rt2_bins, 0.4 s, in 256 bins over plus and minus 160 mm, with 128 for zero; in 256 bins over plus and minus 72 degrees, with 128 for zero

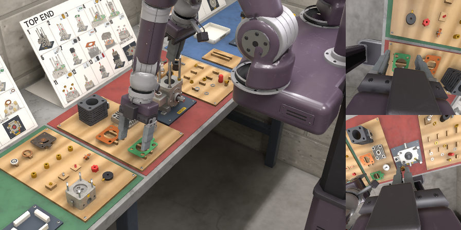R 410 25 1080, 25 -3 -97, -11 -99 0, 10. L 371 261 934, 0 26 -97, 100 0 0, 70. Base. Camera -291 1036 1771, 46 -66 -59, -82 -58 2

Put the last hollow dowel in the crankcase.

0 127 128 107 128 127 128 240 128 128 128 128 128 128 65 128 128 128
